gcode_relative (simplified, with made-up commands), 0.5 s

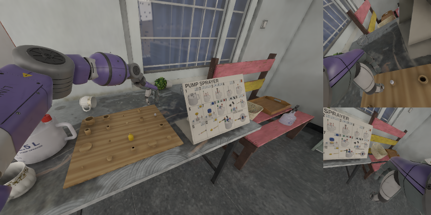R 522 -301 302, 0 0 -100, 100 0 0, 36, tips 14 21 124, 23 72 125, 7 72 125, -10 40 66. L 702 336 121, 0 0 -100, -94 33 0, 31, tips 15 -24 124, 24 -70 125, 6 -70 125, -10 -40 66. Base. Head 25 32. Camera 203 38 441, 77 36 -53, 43 -90 0

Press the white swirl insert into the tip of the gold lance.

T1 G91 G1 X0.0 Y0.0 Z0.0 A0.0 B0.0 C0.0 S36.0
T2 G91 G1 X6.8 Y-12.1 Z-46.9 A0.0 B0.1 C-1.8 S34.1
